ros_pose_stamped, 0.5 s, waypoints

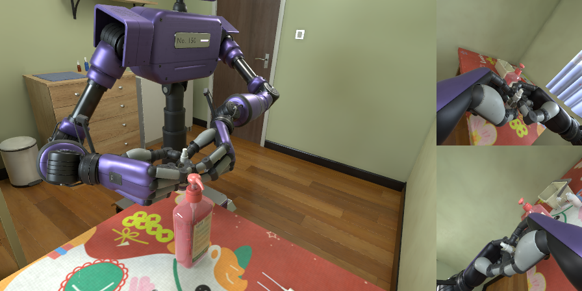R 592 -534 180, 26 96 -6, 97 -26 -2, 16, tips 29 52 196, 29 113 197, 11 75 128, -17 71 111, -38 69 103. L 592 -537 144, -25 -89 -39, -96 27 1, 29, tips 27 -54 217, 41 -109 218, 11 -111 219, -18 -75 98, -39 -73 89. Camera 1062 -1044 553, -51 75 -42, 81 59 6
right_pose: {position: {x: 0.5925, y: -0.5341, z: 0.1802}, orientation: {x: -0.583, y: -0.439, z: -0.539, w: 0.421}}
right_gripper: {position: 0.0159}
right_thumb: {thumb_x: 0.0290, thumb_y: 0.0521, thumb_z: 0.1957}
right_index: {index_x: 0.0295, index_y: 0.1129, index_z: 0.1970}
right_middle: {middle_x: 0.0110, middle_y: 0.0754, middle_z: 0.1279}
right_ring: {ring_x: -0.0171, ring_y: 0.0707, ring_z: 0.1106}
right_little: {little_x: -0.0378, little_y: 0.0688, little_z: 0.1026}
left_pose: {position: {x: 0.5919, y: -0.5366, z: 0.1436}, orientation: {x: 0.506, y: -0.664, z: 0.331, w: 0.441}}
left_gripper: {position: 0.0294}
left_thumb: {thumb_x: 0.0267, thumb_y: -0.0540, thumb_z: 0.2172}
left_index: {index_x: 0.0411, index_y: -0.1087, index_z: 0.2184}
left_middle: {middle_x: 0.0107, middle_y: -0.1106, middle_z: 0.2192}
left_ring: {ring_x: -0.0180, ring_y: -0.0751, ring_z: 0.0984}
left_little: {little_x: -0.0388, little_y: -0.0730, little_z: 0.0893}

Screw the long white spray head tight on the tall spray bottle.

right_pose: {position: {x: 0.5923, y: -0.5353, z: 0.1813}, orientation: {x: -0.609, y: -0.546, z: -0.439, w: 0.373}}
right_gripper: {position: 0.0175}
right_thumb: {thumb_x: 0.0291, thumb_y: 0.0522, thumb_z: 0.1957}
right_index: {index_x: 0.0284, index_y: 0.1162, index_z: 0.1990}
right_middle: {middle_x: 0.0110, middle_y: 0.0764, middle_z: 0.1299}
right_ring: {ring_x: -0.0171, ring_y: 0.0706, ring_z: 0.1156}
right_little: {little_x: -0.0370, little_y: 0.0689, little_z: 0.1042}
left_pose: {position: {x: 0.5902, y: -0.5367, z: 0.1444}, orientation: {x: 0.501, y: -0.667, z: 0.332, w: 0.441}}
left_gripper: {position: 0.0146}
left_thumb: {thumb_x: 0.0283, thumb_y: -0.0819, thumb_z: 0.2085}
left_index: {index_x: 0.0393, index_y: -0.0951, index_z: 0.2147}
left_middle: {middle_x: 0.0100, middle_y: -0.0959, middle_z: 0.2130}
left_ring: {ring_x: -0.0184, ring_y: -0.0756, ring_z: 0.0978}
left_little: {little_x: -0.0380, little_y: -0.0724, little_z: 0.0898}
